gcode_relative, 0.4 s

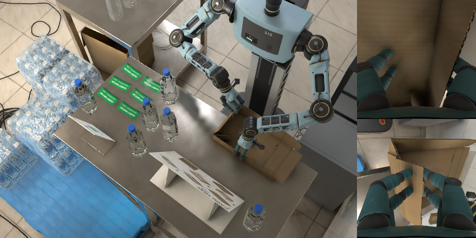R 331 31 107, 2 51 -86, 3 86 51, 10, tips 19 -13 128, 19 12 130, -19 13 130, -19 -14 128. L 463 165 22, 10 0 -99, 99 -4 10, 81, tips 18 48 131, 19 -49 131, -19 -46 131, -19 47 131. Base. Camera 1236 440 1840, -35 -31 -88, -59 81 -5

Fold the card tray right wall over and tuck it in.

T1 G91 G1 X-0.5 Y-17.8 Z-13.9 A-19.5 B1.1 C0.1 S15.3
T1 M100 (thumb) 0.1 -11.7 4.2
T1 M100 (index) 0.0 17.7 6.5
T1 M100 (middle) 0.0 18.0 6.6
T1 M100 (ring) 0.0 -17.0 6.5
T2 G91 G1 X-0.1 Y1.4 Z-0.2 A0.0 B0.0 C0.0 S56.6
T2 M100 (thumb) 1.2 -8.7 -0.3
T2 M100 (index) 0.0 16.5 -0.5
T2 M100 (middle) 0.0 15.8 -1.1
T2 M100 (ring) 0.0 -11.3 -0.4
M100 (base) 0.0 0.1 0.1
